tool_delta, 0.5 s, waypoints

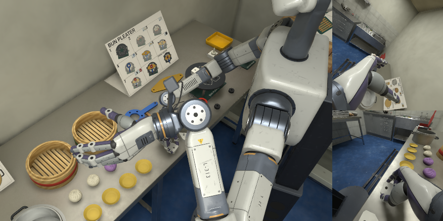R 85 1194 864, 42 87 -27, -53 0 -85, 23, tips 15 20 124, 14 72 125, 7 44 65, -10 41 58, -21 40 53. L -137 553 440, -90 22 37, 37 -4 93, 96, tips 15 12 123, 21 -106 124, 4 -106 125, -13 -107 122, -28 -104 102. Base. Camera 1220, 3 74 67, 100 -4 0

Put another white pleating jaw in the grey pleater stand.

R508423448517501471486t502529491i505471490m500501498r499502498l500500500 L500500500 B500500500
